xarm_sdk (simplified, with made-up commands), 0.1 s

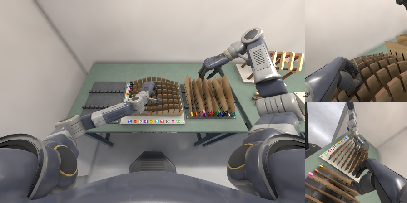R 544 -311 235, 0 0 -100, 0 100 0, 16, tips 15 32 124, 24 62 125, 6 63 125, -9 40 66, -22 39 59. L 547 -11 106, 41 -31 -86, -88 9 -46, 6, tips 16 -37 124, 23 -60 127, 4 -56 126, -13 -53 122, -28 -53 109. Base. Head 0 57. Camera 104 -1 663, 54 0 -84, 0 -100 0
right.set_servo_cartesian([544.4, -311.1, 235.3, 180.0, 0.2, 180.0])
right.set_gripper_position(140)
right.move_thumb(14.9, 31.6, 124.4)
right.move_index(23.5, 62.2, 125.1)
right.move_middle(6.4, 62.5, 125.3)
right.move_ring(-9.4, 40.0, 65.7)
right.move_little(-21.6, 39.1, 59.4)
left.set_servo_cartesian([547.0, -11.1, 106.5, -151.9, -13.7, -102.8])
left.set_gripper_position(54)
left.move_thumb(16.4, -37.0, 123.7)
left.move_index(23.1, -59.8, 126.8)
left.move_middle(3.7, -56.4, 125.6)
left.move_ring(-13.3, -53.2, 122.2)
left.move_little(-27.6, -52.7, 108.9)
base.move(0.0, 0.0, 0.0)
head.move(0.1, 57.3)

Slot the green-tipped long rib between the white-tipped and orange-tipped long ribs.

right.set_servo_cartesian([544.2, -311.2, 235.4, 180.0, 0.2, 180.0])
right.set_gripper_position(143)
right.move_thumb(15.2, 31.0, 123.8)
right.move_index(23.5, 62.4, 125.2)
right.move_middle(6.1, 62.3, 124.8)
right.move_ring(-9.5, 40.0, 66.4)
right.move_little(-21.4, 39.2, 60.2)
left.set_servo_cartesian([547.2, -11.9, 105.8, -151.8, -13.7, -102.8])
left.set_gripper_position(106)
left.move_thumb(16.5, -34.7, 122.9)
left.move_index(22.9, -63.1, 126.1)
left.move_middle(3.7, -58.9, 125.0)
left.move_ring(-13.4, -56.4, 122.3)
left.move_little(-27.6, -56.2, 108.9)
base.move(-0.1, 0.0, 0.0)
